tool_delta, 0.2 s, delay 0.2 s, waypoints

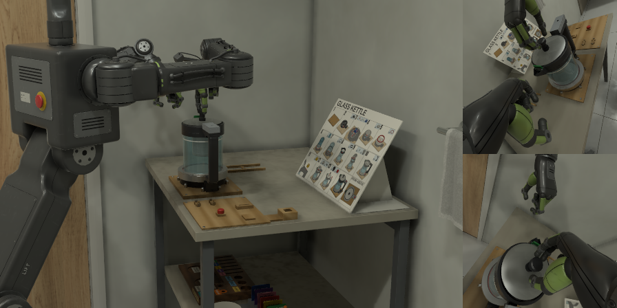R -91 373 2109, -1 100 -1, -19 1 98, 35, tips 14 22 124, 24 72 126, 6 71 125, -10 41 64, -22 40 56. L -217 402 2265, -2 100 0, -91 -2 42, 20, tips 17 -23 106, 17 -72 107, 6 -44 74, -10 -40 66, -21 -39 60. Base. Camera 623, 0 24 97, 100 0 0

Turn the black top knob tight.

R499501499500500420501t500500500i500501500m500500499r500499501l501501501 L500500500500500500501t500500500i500500501m500500500r500499500l500500500 B500500500
